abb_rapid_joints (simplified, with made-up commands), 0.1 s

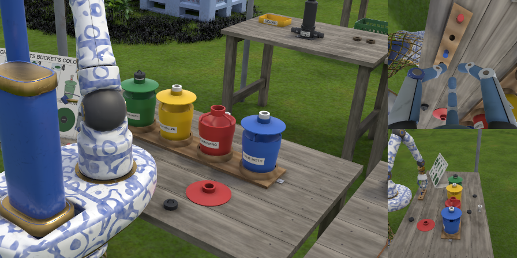R joints -58 27 -6 129 7 24 54, 277 279 113, 0 0 -100, 99 -14 0, 26, tips 0 -21 146, 19 10 146, -18 11 146. Torso joints 582. Base. Camera -744 -824 875, 74 51 -44, 58 -81 4
MoveAbsJ [-57.9,27.4,-6.4,128.6,6.7,24.2,54.0], v10, fine, tool0;
g_MoveTo 26.2;
Set_thumb [0.0,-21.0,146.2];
Set_index [18.6,10.4,146.3];
Set_middle [-18.3,10.6,146.3];
Set_torso [582.0];
Set_base [0.0,0.0,0.0];

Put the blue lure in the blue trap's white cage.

MoveAbsJ [-61.0,30.0,-5.7,129.8,7.6,20.5,56.7], v200, fine, tool0;
g_MoveTo 26.6;
Set_thumb [0.0,-21.1,146.2];
Set_index [18.7,10.4,146.2];
Set_middle [-18.5,10.8,146.4];
Set_base [0.0,-0.1,0.0];
